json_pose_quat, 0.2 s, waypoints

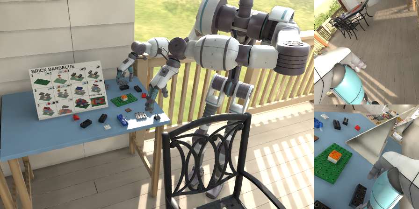R 233 -671 844, 2 -1 -100, 92 -40 2, 50, tips 22 10 153, 22 107 155, 9 55 93. L 682 -127 1126, 0 0 -100, -100 0 0, 119, tips 21 13 152, 30 -130 154, 6 -130 154. Base. Camera 1585 393 1803, -72 -42 -56, -54 84 7
{"right": {"position": [0.233, -0.671, 0.844], "rotation": [0.009, 0.836, 0.548, 0.006], "gripper": 0.050, "thumb": [0.022, 0.010, 0.153], "index": [0.022, 0.107, 0.155], "middle": [0.009, 0.055, 0.093]}, "left": {"position": [0.682, -0.127, 1.126], "rotation": [0.000, -0.707, 0.707, 0.000], "gripper": 0.119, "thumb": [0.021, 0.013, 0.152], "index": [0.030, -0.130, 0.154], "middle": [0.006, -0.130, 0.154]}, "base": [0.000, 0.000, 0.000]}

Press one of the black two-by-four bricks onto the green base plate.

{"right": {"position": [0.233, -0.671, 0.833], "gripper": 0.051, "thumb": [0.022, 0.009, 0.153]}, "base": [0.000, 0.000, -0.001]}
